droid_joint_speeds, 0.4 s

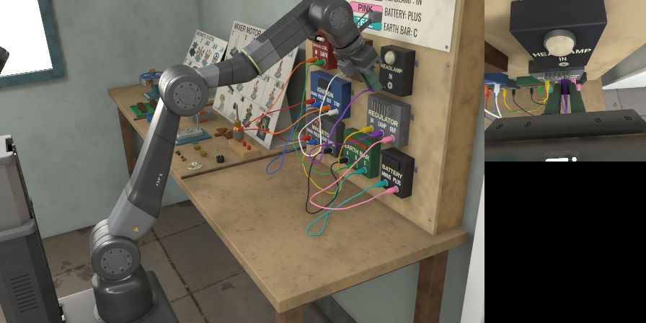R joints 7 36 22 4 87 -7, 727 -135 1174, 57 0 -82, 1 -100 0, 13. Torso joints 261. Base. Camera -46 -1096 1541, 36 83 -42, 91 -42 -6

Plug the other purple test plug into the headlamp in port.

[0.00, 0.08, -0.12, 0.00, 0.04, 0.01, 1.00, 0.000, 0.000, 0.000, 0.000]
